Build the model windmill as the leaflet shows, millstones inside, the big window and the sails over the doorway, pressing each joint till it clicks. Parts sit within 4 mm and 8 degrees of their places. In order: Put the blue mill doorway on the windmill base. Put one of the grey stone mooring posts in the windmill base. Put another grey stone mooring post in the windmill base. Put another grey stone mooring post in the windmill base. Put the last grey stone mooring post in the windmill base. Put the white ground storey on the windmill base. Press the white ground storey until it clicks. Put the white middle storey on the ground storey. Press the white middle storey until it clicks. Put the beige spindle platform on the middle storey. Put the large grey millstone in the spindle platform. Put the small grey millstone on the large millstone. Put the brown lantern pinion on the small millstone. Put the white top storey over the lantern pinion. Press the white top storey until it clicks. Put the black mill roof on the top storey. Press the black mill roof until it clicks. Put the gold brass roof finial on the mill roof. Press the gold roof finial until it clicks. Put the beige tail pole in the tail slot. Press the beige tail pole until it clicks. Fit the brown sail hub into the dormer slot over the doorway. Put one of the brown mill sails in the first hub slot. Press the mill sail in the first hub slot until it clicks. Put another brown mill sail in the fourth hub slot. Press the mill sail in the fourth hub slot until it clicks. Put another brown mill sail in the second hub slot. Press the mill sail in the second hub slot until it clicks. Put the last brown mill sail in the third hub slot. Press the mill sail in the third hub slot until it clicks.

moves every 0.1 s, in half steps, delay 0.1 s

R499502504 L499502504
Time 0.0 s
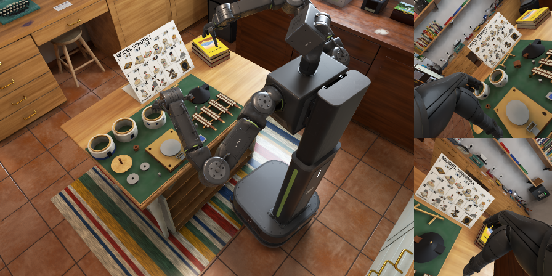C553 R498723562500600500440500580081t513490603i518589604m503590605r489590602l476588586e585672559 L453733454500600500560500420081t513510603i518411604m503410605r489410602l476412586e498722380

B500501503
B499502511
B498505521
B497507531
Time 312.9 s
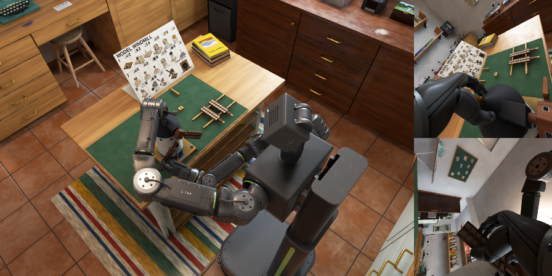C553 R447779424430505571448428454030t514516605i520559605m505558605r492536547l482535543e551786450 L448746460499600502503502400039t512487605i520436605m505434606r492466555l482467550e448715363

Lt503478496i500502501
hold
Lt504478495m500527490
Lm500527490
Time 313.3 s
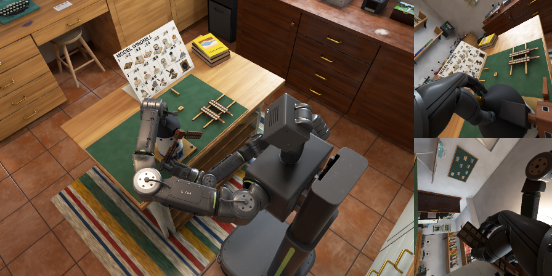C553 R447779424430505571448428454030t513516605i520559605m505559605r492536547l482535543e551786450 L448746460499600502503502400039t512487605i520436606m505434606r492466555l482467550e448715363

Lt504477495
hold
Li500502499
R502498501503498500500 Lm498528489
R502498501506496499500 Lt503476494
R499500502507496501500 Lm499528489
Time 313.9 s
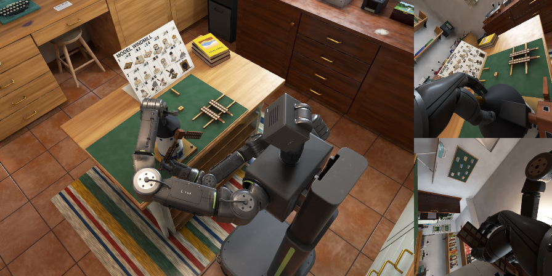C553 R447778424429505570448429453030t513516605i520559605m505559605r492536547l482535543e551786450 L448746460499600502503502400039t512487605i520437605m505434606r492466555l482467550e448715363

Li499502500
hold
Lt504475495
Lt504475494
Lm499528488
hold
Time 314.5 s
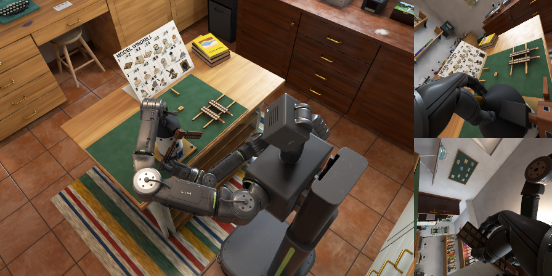C553 R447779424428503569449430450030t513516605i520559605m505559605r492536547l482535543e551785451 L448746460499600502503502400039t513486605i520437605m506434606r492466555l482467550e448715363

Lt503474494i499502500
Lm497528488
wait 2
Lt502473493
hold
R502498501 Li500502499
R503496502502500501500
R506494505 Li501502500
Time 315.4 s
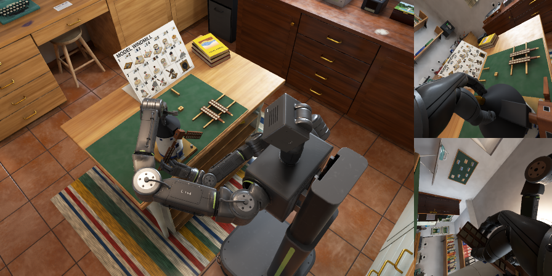C553 R447779424428503569449430450030t513516605i520559605m505559605r492536547l482535543e551785451 L448746460499600502503502400039t513486604i519436605m507434605r492466555l482467550e448715363

R508492506500500503500
R508490506
R506492505 Lt502474494
hold
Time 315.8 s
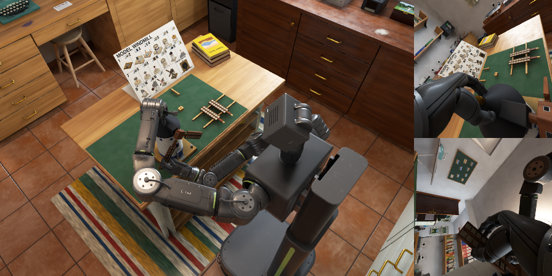C553 R448777425428502569450429450030t513516605i520559605m505559605r492536547l482535543e552785452 L448746460499600502503502400039t513486604i520436605m507434605r492466555l482467550e448715363

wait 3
Li499502500
Lt501475494
hold
hold
R505496504503500500500t503537486i497481494m499482493 Lm497528487
R507494508504500498500t505547476i497476490m499477489
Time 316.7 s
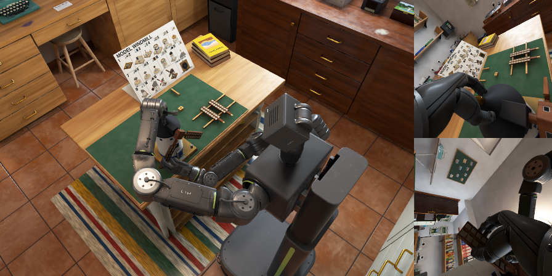C553 R448777425428501569450429450030t513516605i520559605m505559605r492536547l482535543e552785453 L448746460499600502503502400039t512487604i520436605m506434605r492466555l482467550e448715363

R508498509505500497500t506548475i497475490 Lt503475495
R504504508504500495500t506549474i496474489m502475488 Lt504476495m507524491
R505506507504500495500t505549473 Lm507523492
R505506507504500495500 Lt503476495i500501499
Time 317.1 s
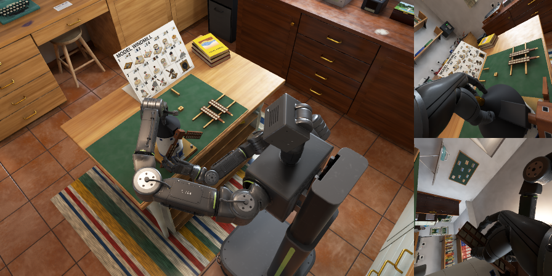C553 R449777427428501569449432448029t514516605i524558605m500558605r492536547l482535543e553785454 L448746460499600502503502400036t512486605i520437605m499438602r492466555l482467550e448715363

Lm504523493
Rt503540484i494480493m503479491
Rt500515497i498493498m502493498 Lt500477495m503523494
Rt500499500i501500500m499500500 Lm502522494
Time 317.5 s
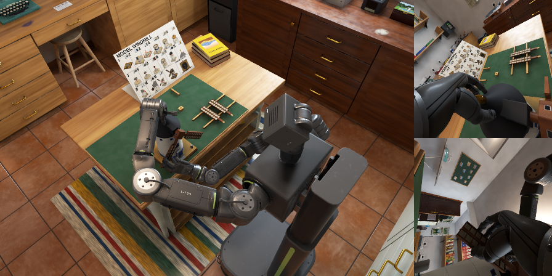C553 R450777427428501569448433447030t514516605i522558605m502558605r492536547l482535543e554785455 L447746460499600502504502400035t514484605i520437605m502438604r492466555l482467550e448715363

Rt500499500i502501500m499501500 Lt499479495m502522494
Rt500499500i501501500m499501500 Li500501500
Rt500498500i500502500m500502500 Lm503522494
Rt500495499i500505499m500505499r500500501l500499501 Lt499480495
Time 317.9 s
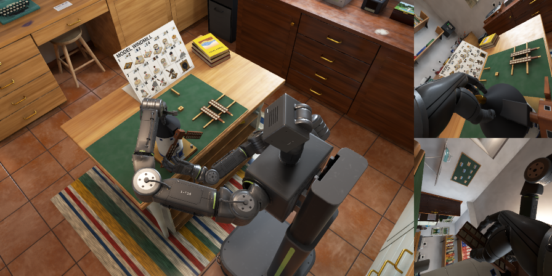C553 R450777427428501569448434447035t514513605i524561605m501561606r492536547l482535543e554785455 L447746460499600502504502400034t514484605i520437605m502438604r492466555l482467550e448715363

Rt500493499i498511499m501512499r500498503l500500502 Li500501501m503521495
Rt499494500i497511500m503511500r500499505l500499503
Rt499498500i497506500m504506500r500499503l501498503 Lt498481496
Ri498500500m503500500r500500502l500498504 Lt497482496m502520495
